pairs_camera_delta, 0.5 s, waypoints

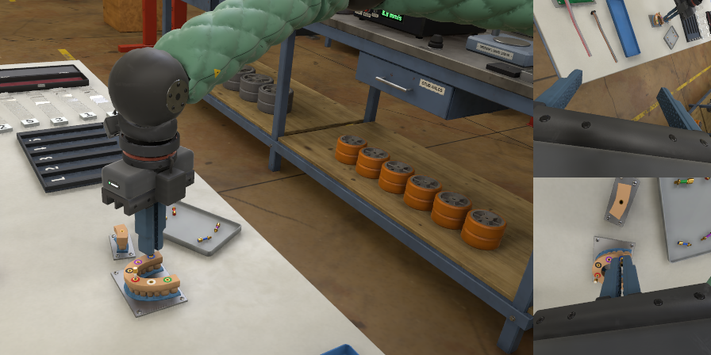R -150 83 698, -9 88 46, 57 -33 75, 5. L 347 98 319, -72 39 57, 8 -77 63, 110. Camera 1255, 9 -89 -45

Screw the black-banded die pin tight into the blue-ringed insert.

R: position x=+0 y=+0 z=-1 rotation rx=+0.5 ry=-4.2 rz=-2.4 grip=+8 | L: position x=+0 y=+0 z=+0 rotation rx=+0.0 ry=+0.0 rz=+0.1
